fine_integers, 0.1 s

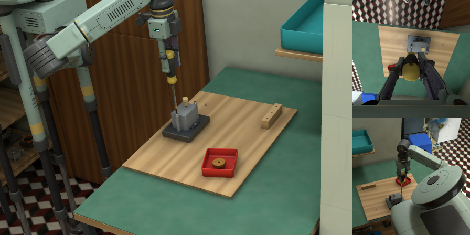R 625 -44 267, 0 0 -100, -9 100 0, 31. Base. Camera 1503 -1283 1008, -49 70 -52, 85 52 -11
62500,-4408,26709,-1348,31376,4,3088,0,0,0

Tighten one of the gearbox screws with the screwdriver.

62452,-4361,26506,-1305,31386,9,0,-6,-16,0
